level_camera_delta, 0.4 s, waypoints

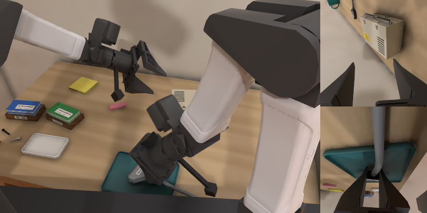R -19 562 386, -53 80 29, -51 -2 -86, 23. L -11 455 639, 85 48 22, -50 87 5, 75. Camera 580, 0 65 76, 100 0 0

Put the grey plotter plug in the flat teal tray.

R500500500501500500518 L500500500500502500501
